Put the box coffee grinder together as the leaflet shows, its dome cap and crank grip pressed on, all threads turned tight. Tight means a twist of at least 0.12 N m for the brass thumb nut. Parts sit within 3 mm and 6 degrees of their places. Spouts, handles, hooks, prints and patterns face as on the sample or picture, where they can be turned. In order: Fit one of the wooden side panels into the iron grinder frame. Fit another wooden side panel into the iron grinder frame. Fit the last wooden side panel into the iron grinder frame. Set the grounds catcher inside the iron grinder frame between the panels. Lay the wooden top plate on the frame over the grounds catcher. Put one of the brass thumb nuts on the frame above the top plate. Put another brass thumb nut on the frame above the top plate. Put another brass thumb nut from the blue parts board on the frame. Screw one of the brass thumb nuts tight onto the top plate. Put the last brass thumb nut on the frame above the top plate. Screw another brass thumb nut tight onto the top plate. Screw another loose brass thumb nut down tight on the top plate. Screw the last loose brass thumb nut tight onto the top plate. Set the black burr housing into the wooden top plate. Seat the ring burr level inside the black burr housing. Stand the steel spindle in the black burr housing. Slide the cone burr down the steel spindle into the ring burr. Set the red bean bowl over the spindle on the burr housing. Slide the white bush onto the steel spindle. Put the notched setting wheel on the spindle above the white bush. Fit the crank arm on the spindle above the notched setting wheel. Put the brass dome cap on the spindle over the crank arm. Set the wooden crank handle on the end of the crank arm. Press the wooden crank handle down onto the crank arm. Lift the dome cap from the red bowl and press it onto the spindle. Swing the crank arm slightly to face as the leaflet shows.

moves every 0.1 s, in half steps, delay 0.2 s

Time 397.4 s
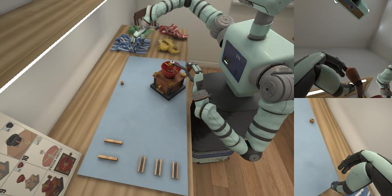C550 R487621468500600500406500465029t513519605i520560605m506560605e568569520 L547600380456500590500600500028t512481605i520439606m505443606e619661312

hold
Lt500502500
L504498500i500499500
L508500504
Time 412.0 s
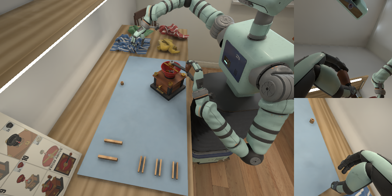C550 R487621468500600500407500465029t513519605i520560605m506560605e568569520 L548599382460506591505600496035t513487604i520442605m505437606e617659307

L502496500
hold
hold
hold
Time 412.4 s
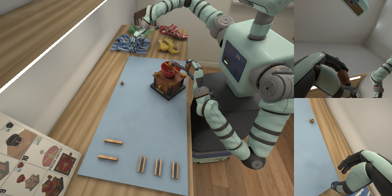C550 R487621468500600500407500465029t513519605i520560605m506560605e568569520 L548599382460508591507600494035t513487604i520442605m505437606e614656302

hold
Lt499487498
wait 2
Lt500487498
Li499505499m501507499
hold
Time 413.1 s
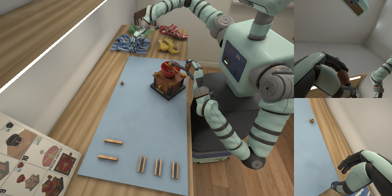C550 R487621468500600500406500465029t513519605i520560605m506560605e568569520 L548599382460508591507600494035t512487604i520442605m505437606e614656302

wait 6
Lt501487498
hold
hold
hold
hold
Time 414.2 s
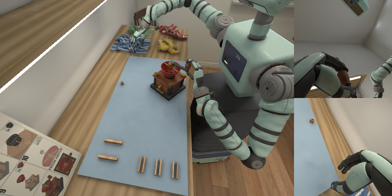C550 R487621468500600500406500465029t513519605i520560605m506560605e568569520 L548599382460508591507600494035t512487604i520442605m506436606e614656302

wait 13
Lm499508498
hold
hold
Lt501487498
hold
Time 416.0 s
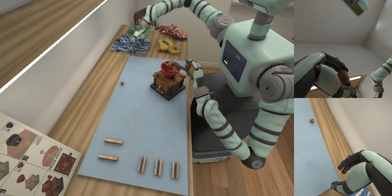C550 R487621468500600500406500465029t513519605i520560605m506560605e568569520 L548599382460508591507600494035t513487604i520442605m505437606e614656302

hold
hold
hold
hold
hold
hold
hold
hold
hold
hold
Lm501507498
hold
hold
Lm500507498
hold
hold
Lt500487498
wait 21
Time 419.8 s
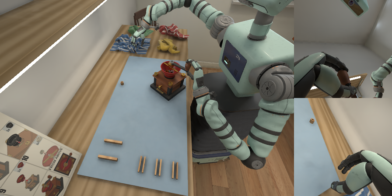C550 R487621468500600500406500465029t513519605i520560605m506560605e568569520 L548599382460508591507600494035t513487604i520442605m505437606e614656302

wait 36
Lt499487498
hold
Rt499497500i499505501m499497499
Rt500488501i498514502m498486489
Rt500478500i497522500m499478474 Lt501488498
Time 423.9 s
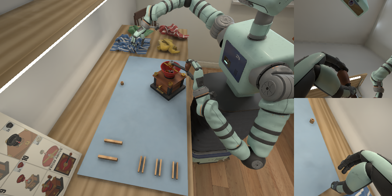C550 R487621468500600500406500465029t513519605i520560605m506560605e568569520 L548599382460508591507600494035t512487604i520442605m505437606e614656302

Rt500475499i495523498m500481466
Rt500481498i495516497m501491473
Ri496508498m501498483 Lt500487498
hold
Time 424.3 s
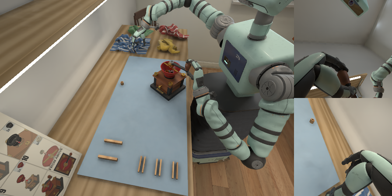C550 R487621468500600500406500465052t513496605i516585605m505537575e568569520 L548599382460508591507600494035t512487604i520442605m505437606e614656302

Rm500500496
Rm500500498
hold
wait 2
Lt501487498
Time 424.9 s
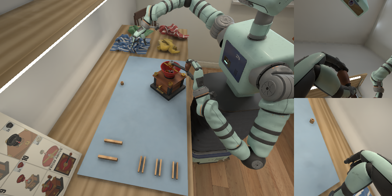C550 R487621468500600500406500465060t513490603i513589604m505537563e568569520 L548599382460508591507600494035t512487604i520442605m505437606e614656302

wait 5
Lm499507498
R502492498t500508501i499496501
R504476496500498500500t500514501i499491501 Li500505499
R508456488500492498500t500515501i500489501
R515440469502482496500t500512500i500487500
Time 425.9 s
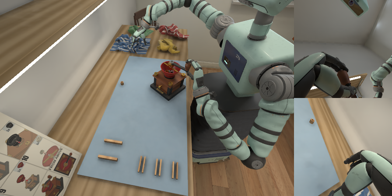C550 R487620468500600500406500465059t513491604i513588604m505537563e568569520 L548599382460508591507600494035t513487604i520442605m505437606e614656302

R520434453502474496500t500513500i500488500
R524440443502468494500t500514500i500488500
R526450439502464492500t500512500i500487500
R526458437500464492500t500501500i500498500e471482471
